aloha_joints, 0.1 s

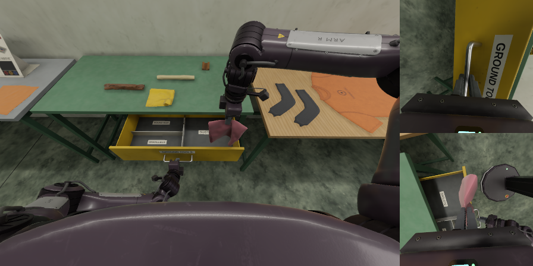R joints 111 31 -105 103 -82 16 77, 469 -114 1072, 0 0 -100, -99 10 0, 3. L joints 25 39 -102 97 57 -47 -38, 417 127 764, 79 0 -61, 61 0 79, 12. Torso joints 795. Base. Head 0 56. Camera 127 0 1493, 55 0 -83, 0 -100 0
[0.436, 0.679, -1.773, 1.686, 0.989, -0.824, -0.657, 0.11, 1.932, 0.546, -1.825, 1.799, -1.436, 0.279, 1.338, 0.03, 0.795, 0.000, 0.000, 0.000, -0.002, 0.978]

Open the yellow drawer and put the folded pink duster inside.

[0.435, 0.681, -1.774, 1.691, 0.988, -0.828, -0.660, 0.06, 1.933, 0.546, -1.825, 1.801, -1.437, 0.279, 1.339, 0.00, 0.795, 0.000, 0.000, 0.000, -0.002, 0.978]
